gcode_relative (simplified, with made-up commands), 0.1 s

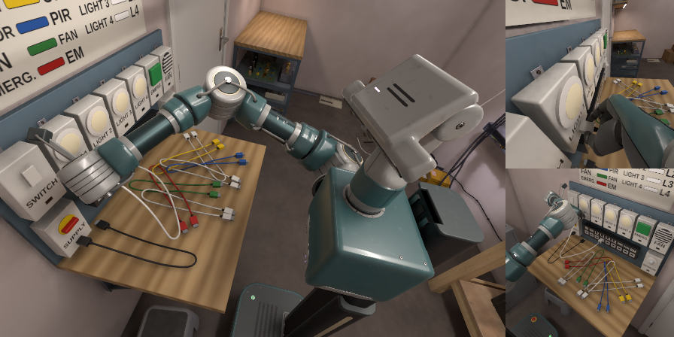R 674 -24 253, 67 -1 -74, -5 -100 -3, 3, tips 11 39 122, 14 70 126, 7 45 63, -10 43 56, -22 42 51. Base. Camera 253 313 738, 3 -71 -71, -97 -19 15

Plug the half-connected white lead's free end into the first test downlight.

G91 G1 X1.1 Y1.7 Z0.1 A0.0 B0.0 C0.0 S0.0
